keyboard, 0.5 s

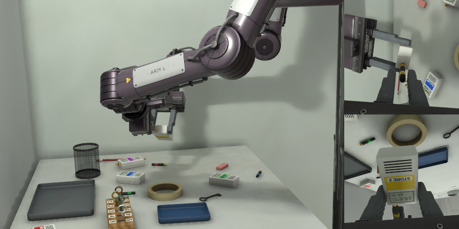R -46 357 1469, -17 70 -70, 97 -1 -24, 44. L -74 326 1414, 22 50 84, -1 86 -51, 17. Base. Camera 535, -1 21 98, 100 4 0

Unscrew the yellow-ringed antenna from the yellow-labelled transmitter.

R> x10 L> f2 w2 i13 e30 j50
